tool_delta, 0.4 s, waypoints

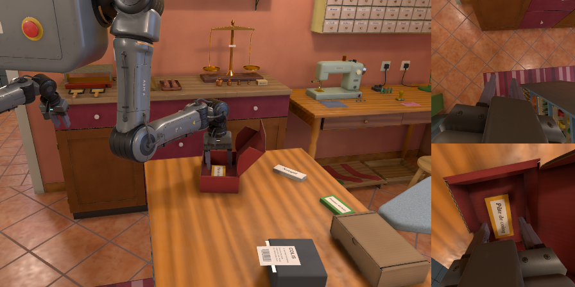R 27 572 1067, 8 100 0, 100 -8 -1, 65. L -627 522 1308, 1 90 43, 100 0 -2, 32. Base. Camera 624, 1 42 91, 100 -2 0

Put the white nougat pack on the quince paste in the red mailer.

R505550389484512480500 L500500500 B500500500
